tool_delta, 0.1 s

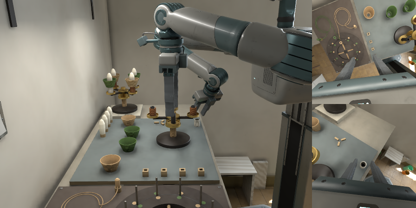R 191 482 1276, -24 82 52, 91 0 41, 52. L 39 269 774, 0 100 0, 20 0 98, 70. Base. Camera 564, -1 31 95, 100 3 0

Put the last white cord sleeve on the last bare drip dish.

R491500515500500500500 L500500500 B500500500
